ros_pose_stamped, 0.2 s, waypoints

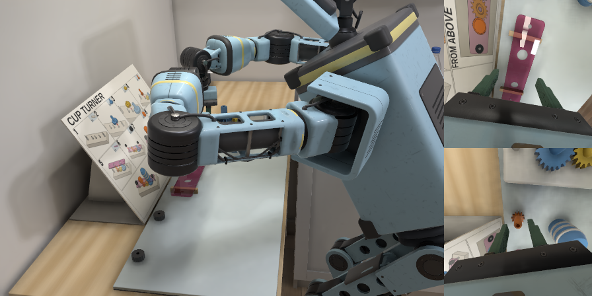R 535 72 918, 0 1 -100, -82 -57 0, 40. L 437 263 925, 1 0 -100, -93 -37 -1, 78. Base. Camera -178 1049 1452, 49 -75 -45, -85 -53 -5
right_pose: {position: {x: 0.5345, y: 0.0724, z: 0.9181}, orientation: {x: -0.887, y: 0.461, z: 0.002, w: 0.003}}
right_gripper: {position: 0.0403}
left_pose: {position: {x: 0.4372, y: 0.2628, z: 0.9248}, orientation: {x: -0.829, y: 0.559, z: -0.005, w: 0.003}}
left_gripper: {position: 0.0781}
base: {forward: 0.0000, left: 0.0000, turn_left: 0.000}

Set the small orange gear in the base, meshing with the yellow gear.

right_pose: {position: {x: 0.5342, y: 0.0734, z: 0.9021}, orientation: {x: -0.887, y: 0.461, z: 0.000, w: 0.002}}
left_pose: {position: {x: 0.4373, y: 0.2629, z: 0.9248}, orientation: {x: -0.829, y: 0.559, z: -0.005, w: 0.003}}
base: {forward: 0.0001, left: -0.0001, turn_left: 0.000}
